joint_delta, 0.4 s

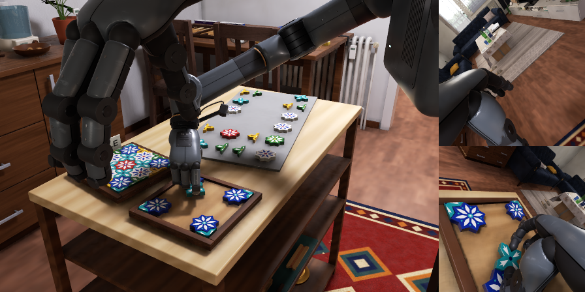R joints 46 38 -62 70 -79 58 102, 510 -32 804, 0 0 -100, -16 99 0, 15, tips 17 24 108, 26 67 109, 6 45 64, -14 43 56. L joints 68 123 -56 119 -98 85 -102, 429 443 1162, 0 1 -100, -49 -87 0, 96, tips 17 13 122, 29 -106 123, 6 -107 125, -18 -107 121. Torso joints 681. Base. Camera 315 716 1285, 16 -89 -44, -99 -17 -1

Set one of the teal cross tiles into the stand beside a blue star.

R507539514533513525505505t500497500i500503500m500500500r500500500 L500500500500500501500500 B500500500
